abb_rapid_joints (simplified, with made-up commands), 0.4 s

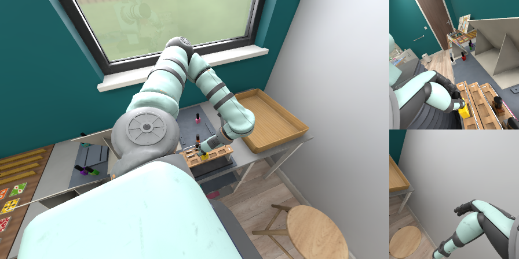R joints 117 73 -75 100 -120 102 -158, 495 -200 558, 0 0 -100, 100 0 0, 81, tips 13 -10 103, 18 89 104, 3 90 105. L joints 85 76 -106 133 139 -103 -70, 219 310 203, -1 35 -94, 100 8 2, 12, tips 14 -26 105, 17 -50 106, 4 -51 105. Torso joints 307. Base. Head 60 48. Camera 65 69 673, 29 58 -76, 86 -50 -6
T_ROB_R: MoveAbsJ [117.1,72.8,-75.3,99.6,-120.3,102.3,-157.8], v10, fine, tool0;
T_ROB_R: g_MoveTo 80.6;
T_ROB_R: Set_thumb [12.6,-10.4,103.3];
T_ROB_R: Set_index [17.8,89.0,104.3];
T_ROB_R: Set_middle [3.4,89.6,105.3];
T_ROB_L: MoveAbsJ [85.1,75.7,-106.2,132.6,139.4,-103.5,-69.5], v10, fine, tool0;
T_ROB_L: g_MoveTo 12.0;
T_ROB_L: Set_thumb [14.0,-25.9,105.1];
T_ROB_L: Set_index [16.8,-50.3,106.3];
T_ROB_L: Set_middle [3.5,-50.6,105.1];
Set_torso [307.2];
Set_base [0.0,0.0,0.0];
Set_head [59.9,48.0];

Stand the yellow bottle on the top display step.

T_ROB_L: MoveAbsJ [84.8,75.9,-106.2,132.6,139.0,-103.4,-69.7], v10, fine, tool0;
T_ROB_L: g_MoveTo 0.0;
T_ROB_L: Set_thumb [13.0,-39.2,101.1];
T_ROB_L: Set_index [16.9,-46.2,105.2];
T_ROB_L: Set_middle [4.1,-42.8,101.7];
Set_base [0.1,0.0,0.0];
Set_head [59.8,47.9];
